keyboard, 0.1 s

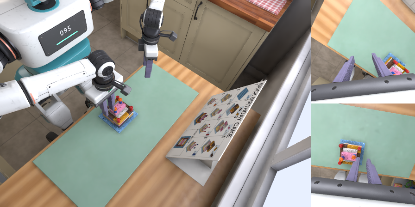R -99 715 411, 1 100 0, -61 0 -79, 23. L 45 711 631, 0 100 -1, 13 -1 -99, 60. Base. Camera 866, 10 84 53, 99 -12 0

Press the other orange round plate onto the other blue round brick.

R> a8 r6 s12 z37
